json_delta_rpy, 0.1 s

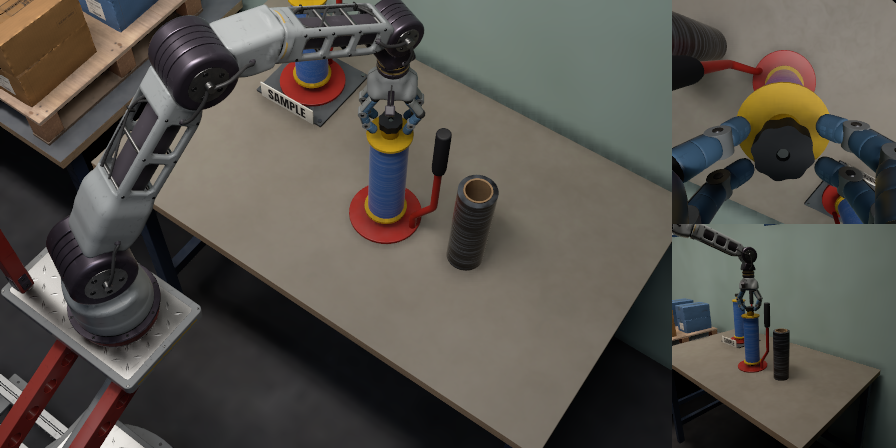R 846 -238 1072, 1 0 -100, -54 84 0, 48, tips 19 -32 146, 18 32 146, -18 32 146, -18 -32 146. Camera -79 -814 2403, 43 33 -84, 59 -81 -2

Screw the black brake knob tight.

{"arm": {"rotation": {"roll": 0.0, "pitch": 0.0, "yaw": 0.2}, "grip": 0.37, "thumb": {"thumb_x": 0.3, "thumb_y": 1.1, "thumb_z": -0.1}, "index": {"index_x": 0.0, "index_y": -1.5, "index_z": 0.0}, "middle": {"middle_x": 0.0, "middle_y": -1.3, "middle_z": 0.0}, "ring": {"ring_x": 0.0, "ring_y": 1.4, "ring_z": 0.0}}}
